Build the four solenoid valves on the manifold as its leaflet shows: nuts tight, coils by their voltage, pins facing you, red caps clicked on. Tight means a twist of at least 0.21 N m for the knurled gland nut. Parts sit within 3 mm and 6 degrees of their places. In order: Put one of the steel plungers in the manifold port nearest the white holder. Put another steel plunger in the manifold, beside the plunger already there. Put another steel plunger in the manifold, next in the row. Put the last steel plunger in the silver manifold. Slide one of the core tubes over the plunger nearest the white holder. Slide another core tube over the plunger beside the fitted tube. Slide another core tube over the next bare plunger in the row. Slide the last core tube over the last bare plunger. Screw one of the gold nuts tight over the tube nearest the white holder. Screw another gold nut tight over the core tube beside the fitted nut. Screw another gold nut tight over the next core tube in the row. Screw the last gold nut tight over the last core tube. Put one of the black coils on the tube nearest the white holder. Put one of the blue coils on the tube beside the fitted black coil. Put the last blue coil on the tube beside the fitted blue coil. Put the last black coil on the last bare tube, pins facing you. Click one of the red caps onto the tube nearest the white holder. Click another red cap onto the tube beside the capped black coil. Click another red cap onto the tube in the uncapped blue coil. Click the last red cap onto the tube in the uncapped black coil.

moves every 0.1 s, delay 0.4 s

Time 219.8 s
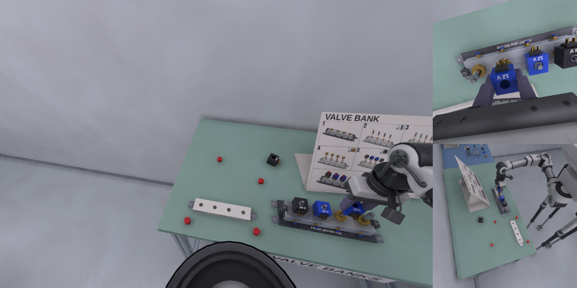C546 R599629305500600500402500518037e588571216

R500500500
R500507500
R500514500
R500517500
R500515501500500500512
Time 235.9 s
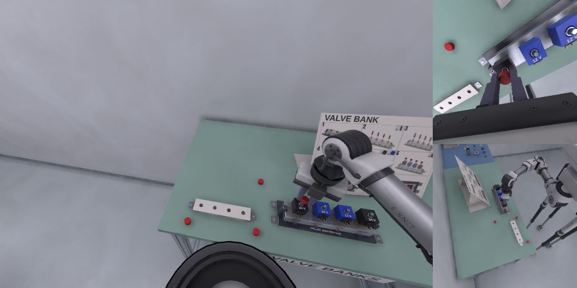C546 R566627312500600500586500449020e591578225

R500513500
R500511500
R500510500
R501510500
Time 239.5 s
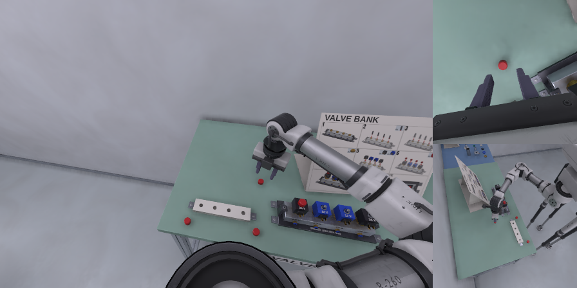C546 R545641344500600500586500449043e592581266

R500514500
R500527499e499518500
R500533499
R500530500
R500517500
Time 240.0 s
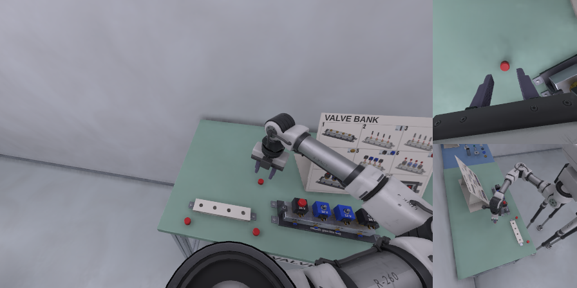C546 R545641345500600500586500449043e592582268

R500506499
hold
R500500500500500500466
hold
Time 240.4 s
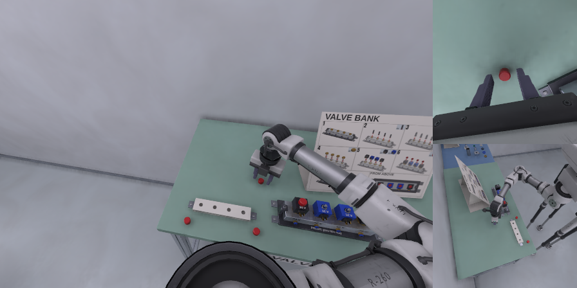C546 R545652344500600500586500449043e592588267

hold
hold
hold
hold
hold
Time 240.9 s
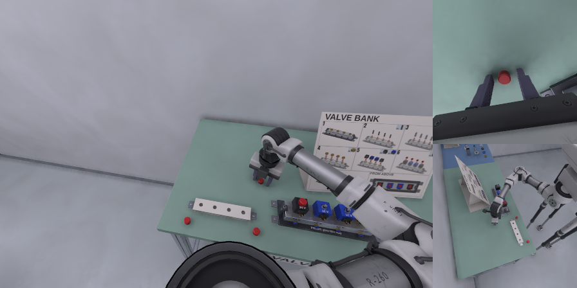C546 R545654344500600500586500449043e591589267

hold
R504484497
R510468493
R521460485
R532460479
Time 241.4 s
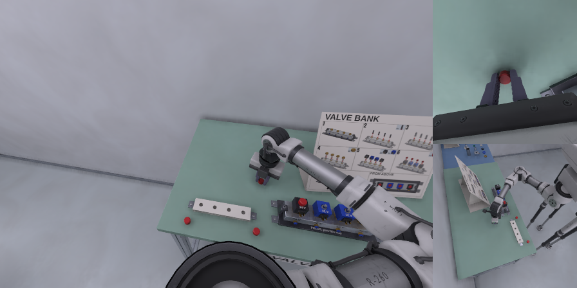C546 R545654344500600500586500449021e592589267

R538462475
R540466471e502485457
R540472467e500491453
R540477464
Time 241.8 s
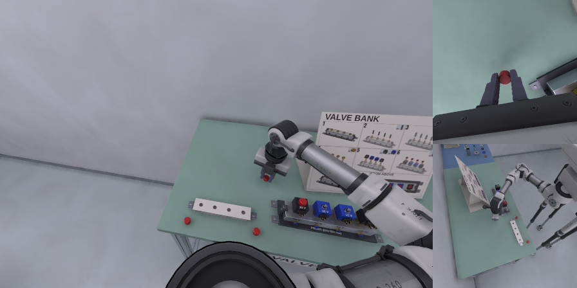C546 R549643341500600500586500449021e593582262

R539485460
R536493458500500500500
R528500463
R520504472
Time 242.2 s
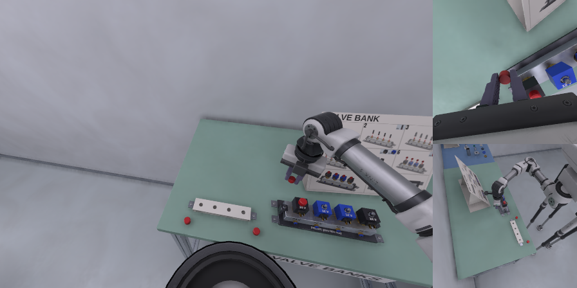C546 R566629329500600500586500449021e594576243

R510504485
R503502495
hold
hold
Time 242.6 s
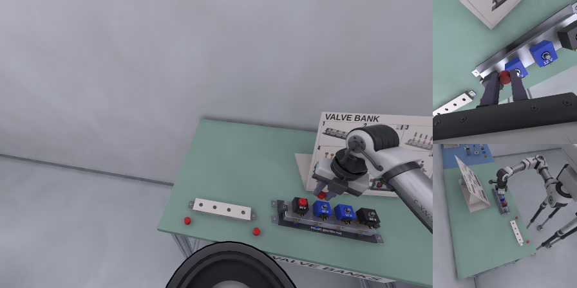C546 R580625313500600500586500449021e591576223

R500508500
R500516500
R500517500
R500512500
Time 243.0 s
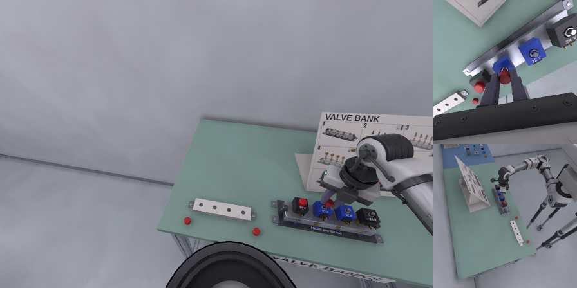C546 R583626309500600500586500449021e589576219

R500510500
R500510500
R500511500
hold
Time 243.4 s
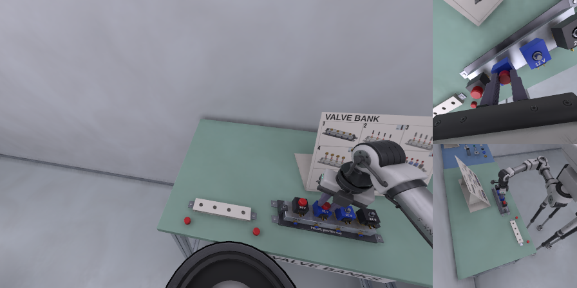C546 R583631309500600500586500449021e589578219

hold
hold
R500503500
R500498500
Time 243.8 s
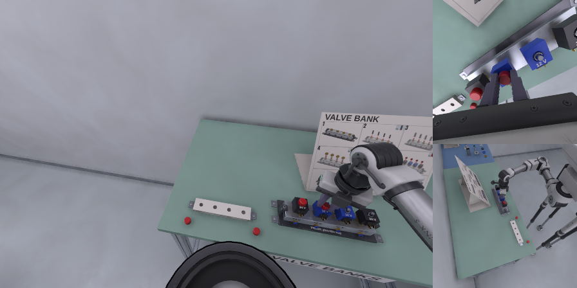C546 R583632309500600500586500449021e590579219

hold
R500497500
hold
hold
R500497500500500500515
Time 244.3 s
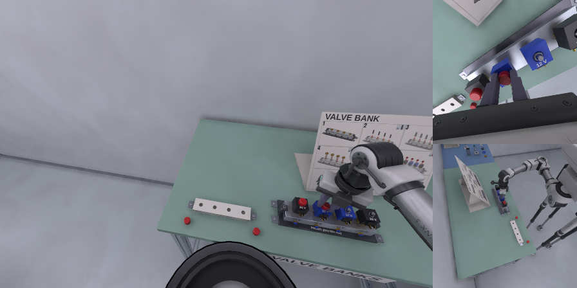C546 R583632308500600500586500449020e589579218

hold
hold
hold
hold
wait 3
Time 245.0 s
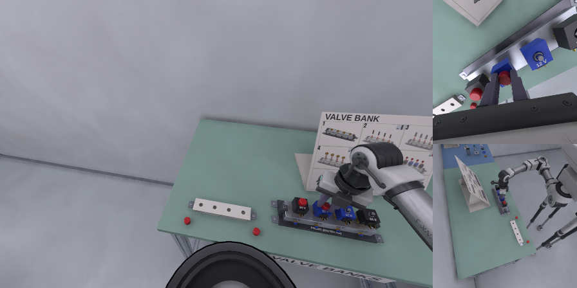C546 R583631309500600500586500449027e589579218

R500490500
R500480500
R500476500
R500479500
R500488500
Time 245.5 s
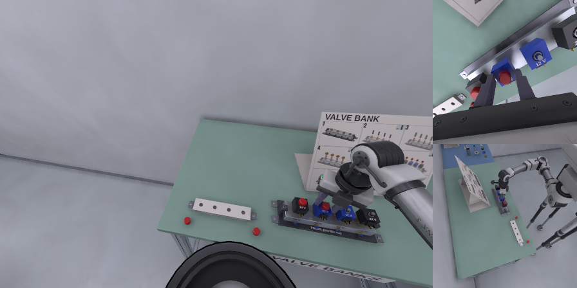C546 R583631309500600500586500449035e589579219

R500496500
hold
hold
B500499500
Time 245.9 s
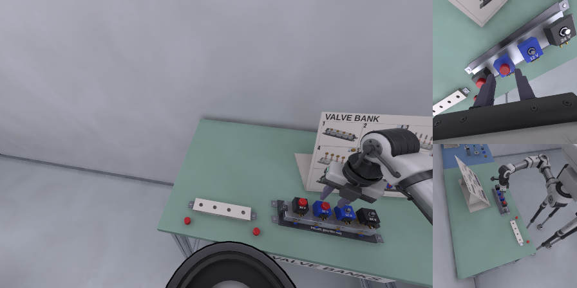C546 R583622309500600500586500449035e589574219

B498496500
B495490500
B491483500
B487477500
B484471500
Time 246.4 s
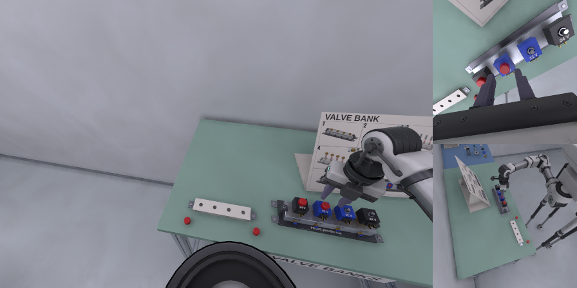C546 R583621309500600500586500449035e589573219

B482466500
B481462500
B480460500
B479459500
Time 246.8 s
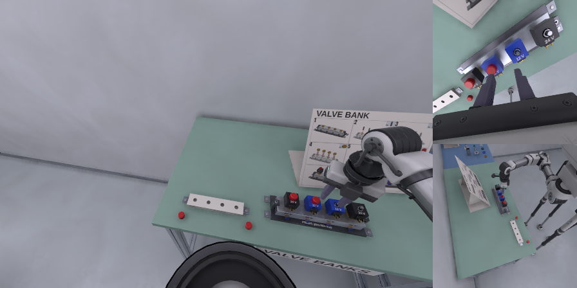C546 R583621309500600500586500449035e588573220

B478459500
B479461500
B480463501
B483467501
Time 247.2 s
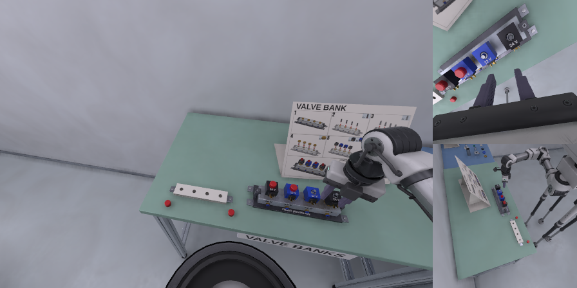C546 R583621309500600500586500449035e587573221

B485471500
B488477500
B491484500
B495491500
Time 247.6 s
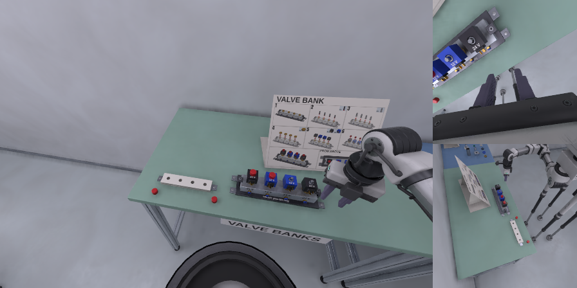C546 R583621309500600500586500449035e588573220

hold
hold
hold
hold
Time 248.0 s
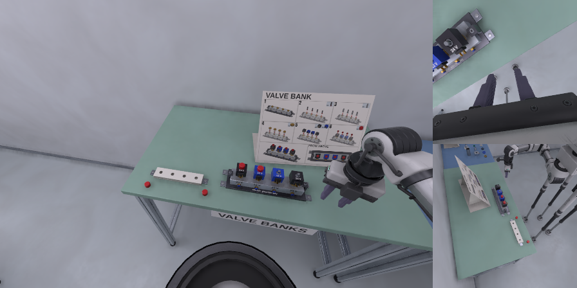C546 R583621309500600500586500449035e589573220

hold
R482501507500500500508
R462502514
R447502519
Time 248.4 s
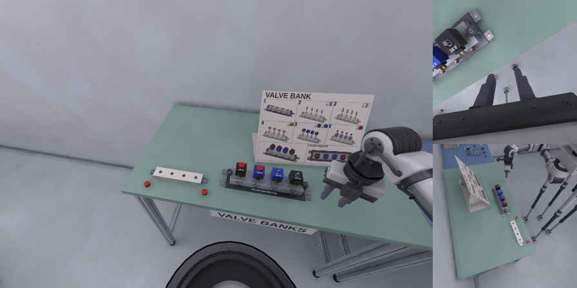C546 R583621309500600500586500449035e589573219

R441502521
R439503521
R438504521
R438504521
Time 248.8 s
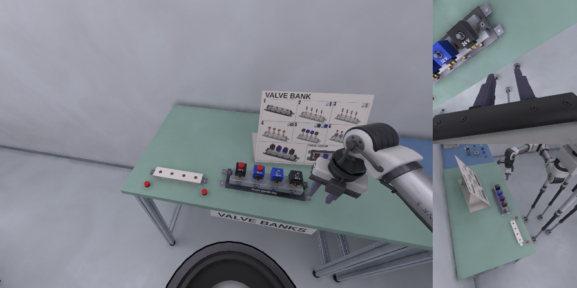C546 R573622312500600500586500449035e590573223

R438504520
R437505519
R437506517
R437507515
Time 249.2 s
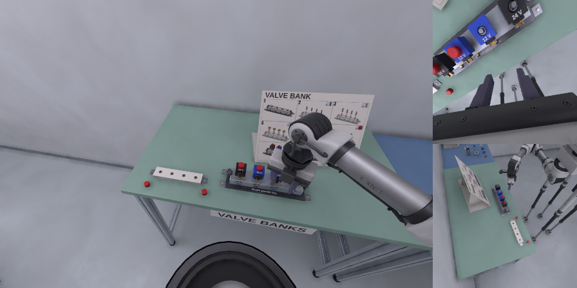C546 R546623321501600500586499449043e593570241

R436508514
R436509513
R436510511
R436511509e461505560
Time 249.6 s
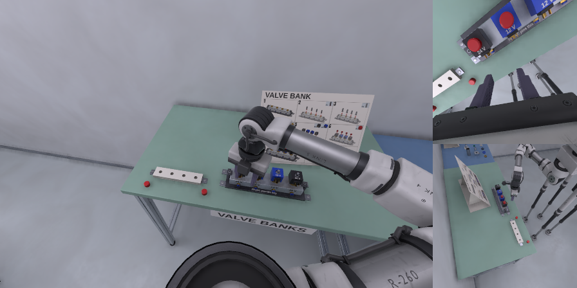C546 R520625329501600500586499449043e591567268

R436511509
R436511509
R436511508
R436511508
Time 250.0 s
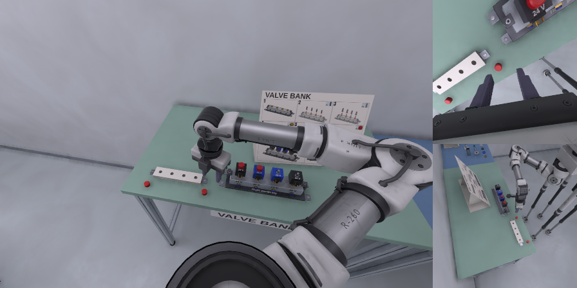C546 R493629333501600500586499449043e579566297

R436511508
R437511508
R439511507
R448510507
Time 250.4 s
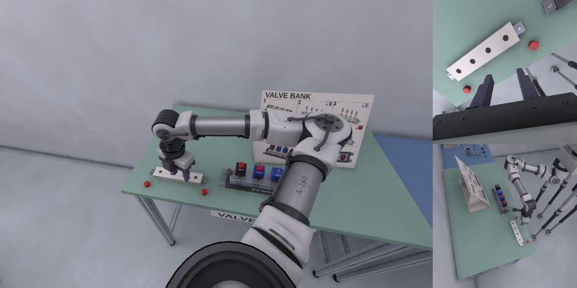C546 R466634337501600500586499449043e557568320

R461508506
R479504504
hold
hold
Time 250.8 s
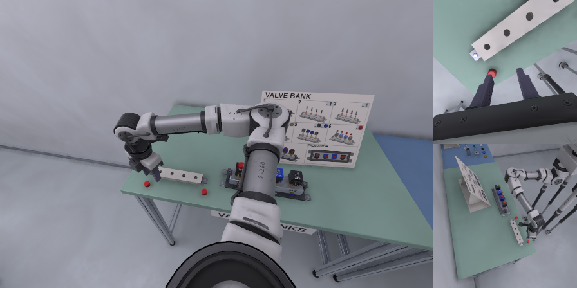C546 R439639340500600500586500449043e532570333

hold
hold
hold
hold
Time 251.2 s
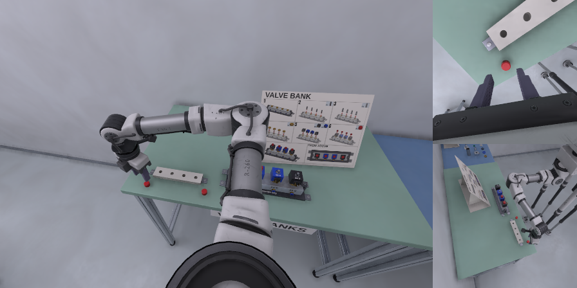C546 R432640341500600500586500449043e521572336

R499500500
hold
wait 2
R501514500
R502529499
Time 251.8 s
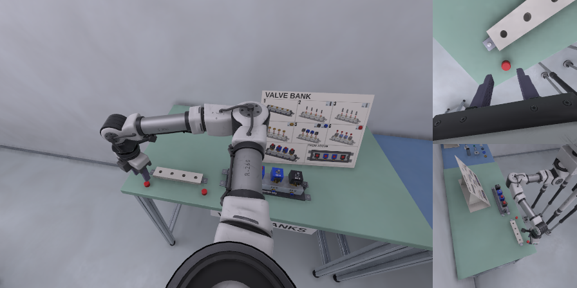C546 R432640341500600500586500449043e522572336

R502534499
R501529500e499518501
R501517500
hold
R500500500500500500500
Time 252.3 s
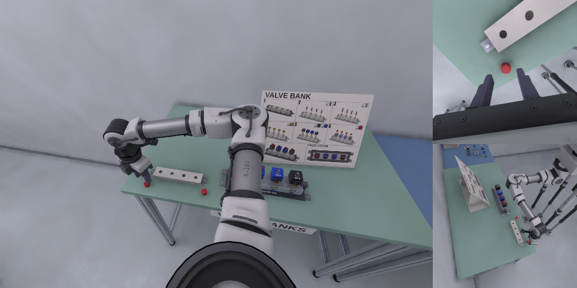C546 R432646341500600500586500449043e521575336

R500499500500500500466
hold
hold
hold
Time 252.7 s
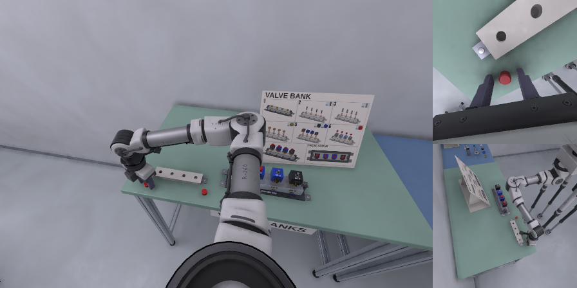C546 R432654341500600500586500449043e521580336

hold
hold
hold
hold
R509483499
